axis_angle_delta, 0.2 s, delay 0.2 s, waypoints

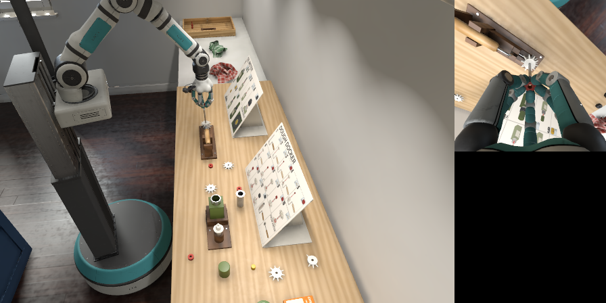R 598 32 179, 0 0 -100, 56 83 0, 16, tips 0 -16 146, 15 -5 145, 10 13 146, -9 13 146, -16 -5 145. Base. Camera 271 -1272 1059, 24 70 -67, 94 -34 -2

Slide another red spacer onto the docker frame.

position: 0.0 -0.1 -0.9; rotation: 0.86 -0.51 0.02 0.1; gripper: 0.1; thumb: 0.0 0.8 -0.4; index: -1.0 0.3 -0.5; middle: -1.0 -1.1 -0.8; ring: 0.6 -0.9 -0.6; little: 1.0 0.6 -0.6
